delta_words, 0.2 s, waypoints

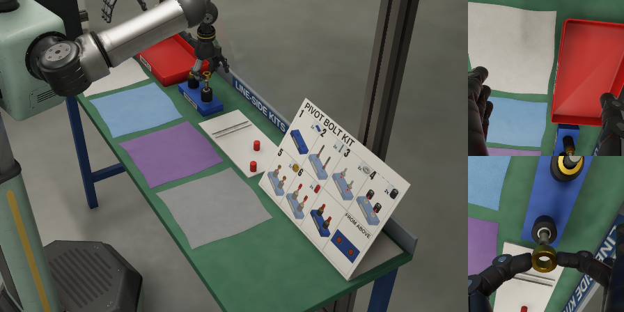R -89 1096 1729, -1 100 0, 61 0 79, 23, tips 0 -23 129, 23 85 143, 0 17 130, -23 78 145. L -397 1003 2024, 0 100 -1, 85 1 52, 126, tips 0 76 145, 23 -74 147, 0 -74 147, -23 -74 147. Base. Camera 1224, 0 64 77, 100 0 0

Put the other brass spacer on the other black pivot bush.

R down 8 away 2 tipaway 0 close 15t500505498i500501500m500494497r500500500 L right 0 tipaway 0
